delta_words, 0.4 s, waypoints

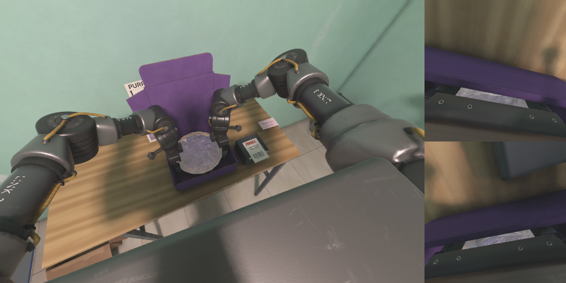R 36 695 437, 1 100 0, 36 0 -93, 110. L -175 697 356, 0 100 0, -37 0 93, 110. Base. Camera 717, 0 83 56, 100 0 0

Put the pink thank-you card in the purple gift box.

R right 8 up 73 away 3 tipaway 0 close 25 L left 5 up 31 near 4 tipaway 0 B500500500
